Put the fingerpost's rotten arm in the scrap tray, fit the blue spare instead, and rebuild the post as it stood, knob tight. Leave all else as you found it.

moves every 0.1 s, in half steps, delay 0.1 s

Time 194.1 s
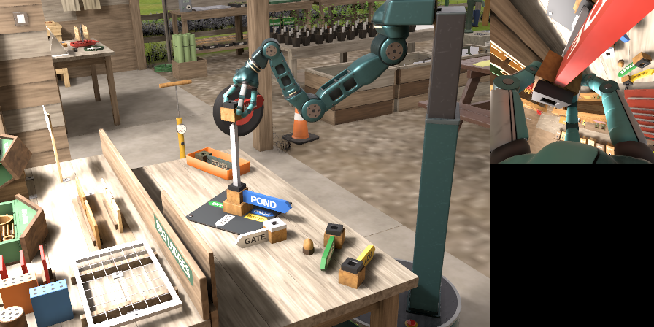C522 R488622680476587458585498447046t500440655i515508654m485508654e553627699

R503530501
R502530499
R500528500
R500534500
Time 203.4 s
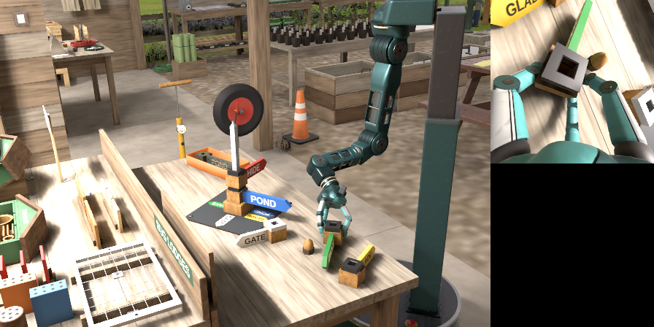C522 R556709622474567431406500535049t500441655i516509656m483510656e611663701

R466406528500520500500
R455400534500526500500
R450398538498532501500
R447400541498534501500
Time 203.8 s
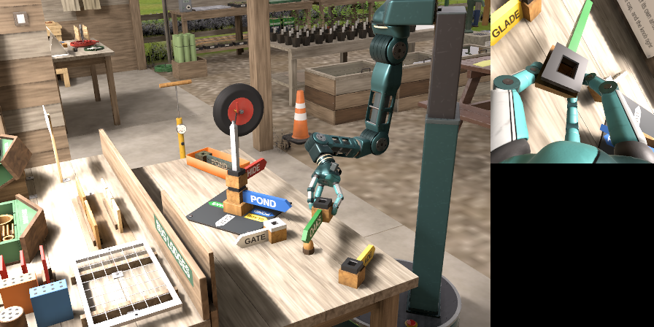C522 R547689628462567436414500551049t500441655i516509656m483510656e612663702

R445402542498536501500
R444404543498536501500
R443406547500538500500
R439408549500540500500
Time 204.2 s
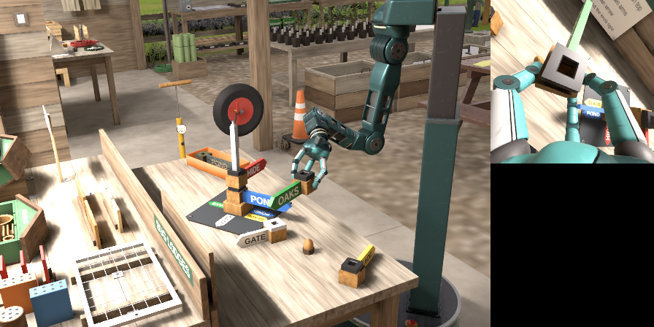C522 R535668638447567448430500572049t500441655i516509656m483510656e608663701

R439410549500542500500
R438412551499544503500
R439414553499546503500
R438416556500546500500
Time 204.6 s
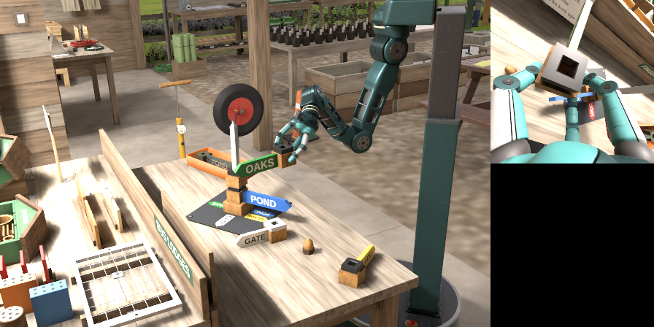C522 R523651648435567465453500588049t500441655i516509656m483510656e596659698

R435418559500548500500
R433422560501552502500
R434426562501554502500
R432430564501556502500
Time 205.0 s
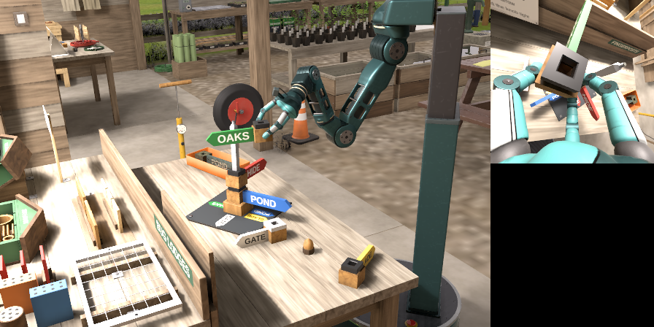C522 R506631664426567495493499600049t500441655i516509656m483510656e580651694

R435442565501556502500
R441454563501554502500
R449470558501550502500
R457486551501544502500
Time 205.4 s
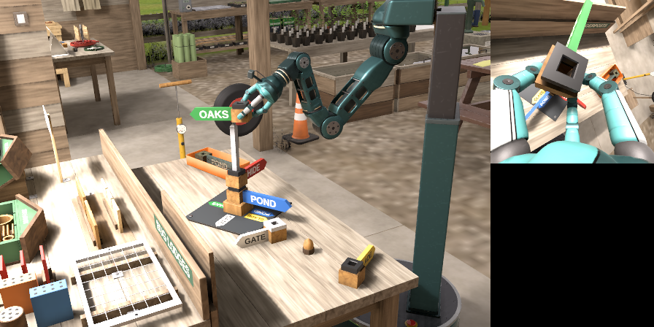C522 R493619679431567525534499594049t500441655i516509656m483510656e567641689

R469504537501532502500
R481516524501520502500
R492514512503510501500
hold
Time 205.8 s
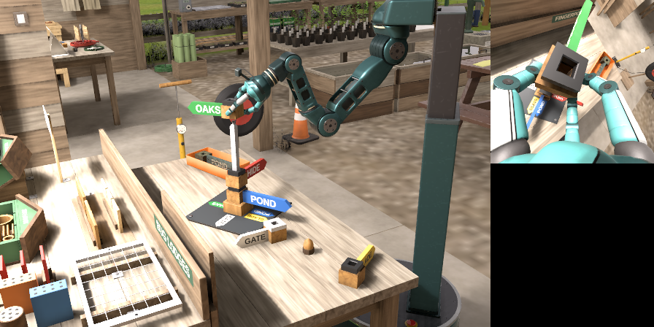C522 R487620687438568540554500584049t500441655i516509656m483510656e564638688

R502500499
hold
hold
hold
R499506498501506502500
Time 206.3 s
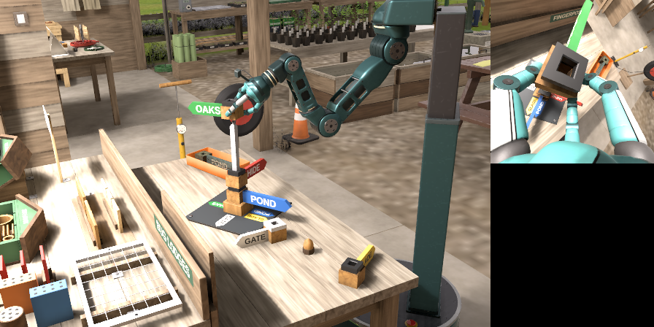C522 R487621687438567541554499584049t500441655i516509656m483510656e564638688

R499514496503510503500
R500522496
R501526497501502502500
R500526500
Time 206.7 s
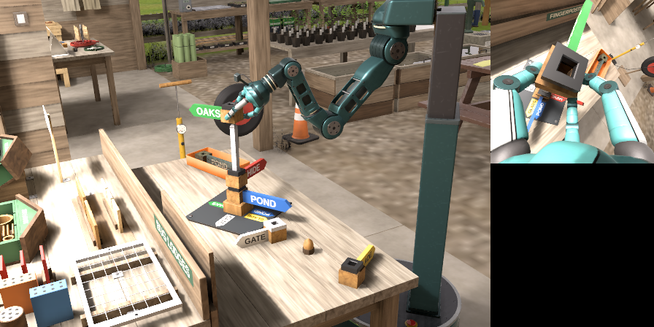C522 R487624686439566544558498582049t500441655i516509656m483510656e567640687

R501528502
R503528501
R502530499
R498540501
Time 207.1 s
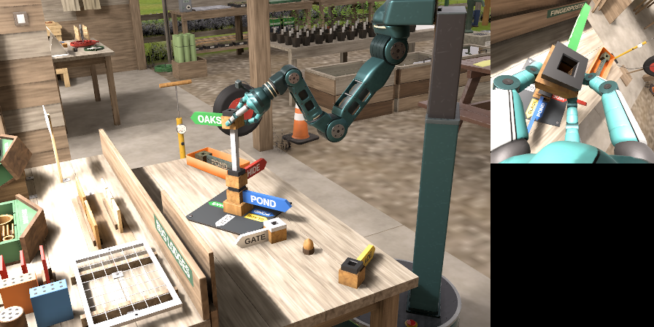C522 R487630686439566544558499582049t500441655i516509656m483510656e570644688

R497548503
R497562503
R495578504
R495586504
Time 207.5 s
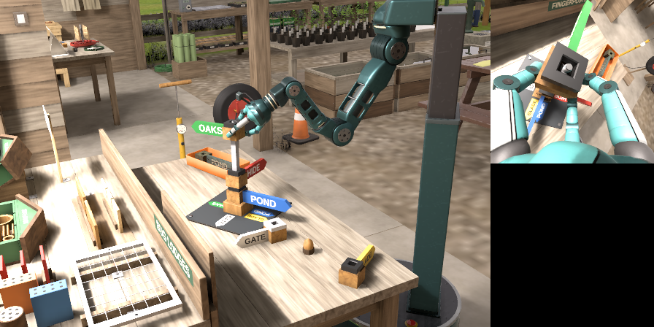C522 R487642686439566544558499582049t500441655i516509656m483510656e576649690

R495586504
R495584504
R497582503
R495568504
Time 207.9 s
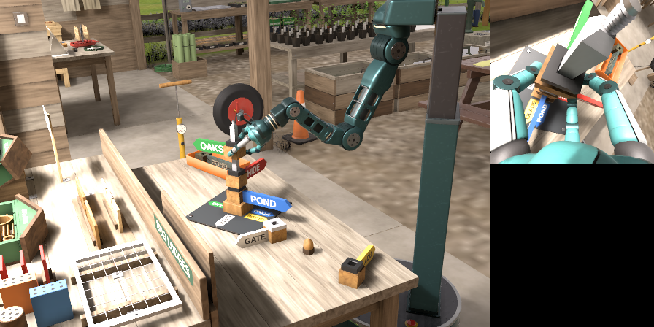C522 R487660686439565544558499582049t500441655i516509656m483510656e585654694

R495552504
R497536503
R495524504
R495512504
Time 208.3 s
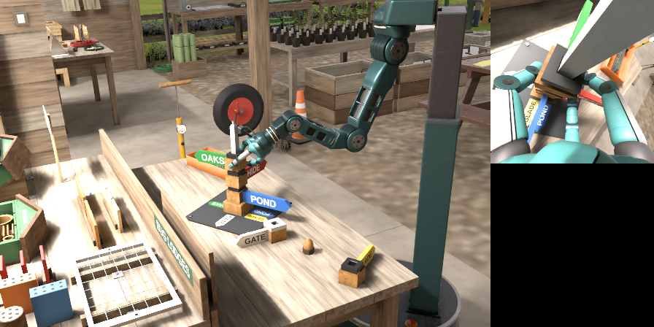C522 R487670686439565544558499582049t500441655i516509656m482510656e590657695

hold
hold
hold
Rt500486499i508505499m492505499
Rt500477496
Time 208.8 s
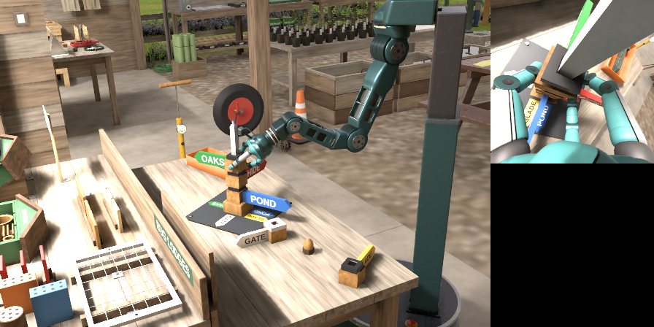C522 R487671686439565544558499582049t500441655i516509656m482510656e590657696

Rt500471492m492505498
Rt500479494i507504498m498501497
Rt500492499i498499497m504498498
R502500499t500502503i496497498m505497499
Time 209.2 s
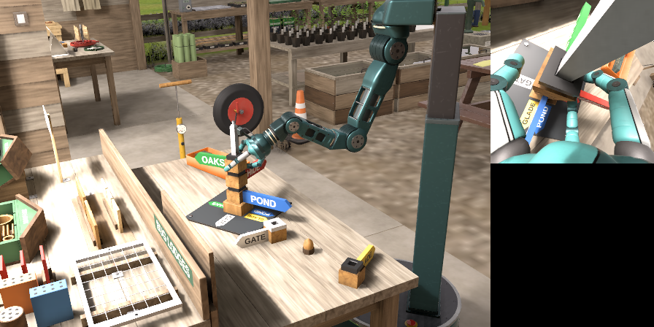C522 R486671686439566544558499581079t500412648i524514654m476514653e590657696

Rt500507503i495497499
Rt500507502m503498500
Ri498499500
Rm502499500
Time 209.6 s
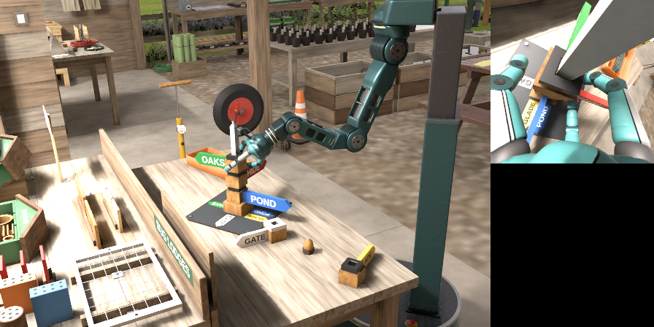C522 R487671686439566544558499581068t500419652i520511652m480511653e590657696

Rm502499500
Rm503498500
R502498499
R510492498m503498499
R519484495
R527474487m501500498
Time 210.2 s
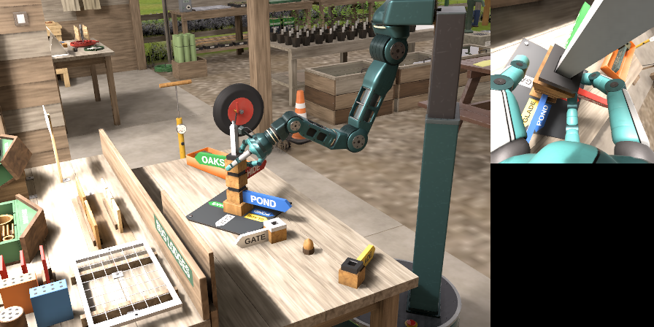C522 R488670686439566544558499582065t500419652i519511653m483510653e591657696

R531470480m498501500
R535474469501496497500t500501500
R541484457502488493500
R549506432502474489500
